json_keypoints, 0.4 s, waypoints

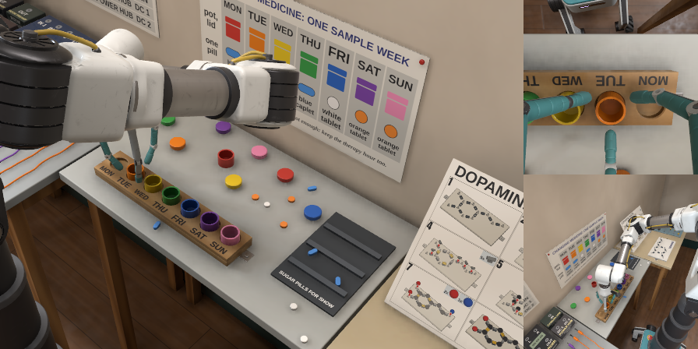R 419 29 842, 0 0 -100, 64 77 1, 55, tips 0 -34 200, 30 17 200, -29 17 199. Base. Camera -352 -718 1805, 64 36 -68, 51 -86 2
{"arm": {"points": [418.6, 28.8, 962.3, 395.1, 0.3, 842.1, 443.2, 58.3, 842.6], "thumb": [0.0, -34.2, 199.5], "index": [29.7, 17.0, 199.7], "middle": [-29.4, 16.8, 199.2]}, "base": [0.0, 0.0, 0.000]}

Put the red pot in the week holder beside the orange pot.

{"arm": {"points": [461.7, -7.8, 1001.4, 438.1, -36.5, 881.2, 486.5, 21.8, 881.6], "thumb": [0.0, -34.2, 199.6], "index": [30.2, 17.1, 199.7], "middle": [-29.3, 16.9, 199.2]}, "base": [0.0, -0.1, 0.000]}
